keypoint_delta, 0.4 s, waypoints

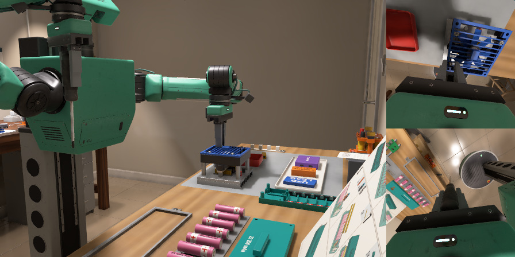R -259 5 710, -1 100 0, -71 -1 70, 29. L 85 205 1036, 0 100 0, -41 0 -91, 18. Base. Camera 309, 0 15 99, 100 1 0

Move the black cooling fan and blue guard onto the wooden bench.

R500500500480499520521500480 L502489498503499509498499491 B500500500
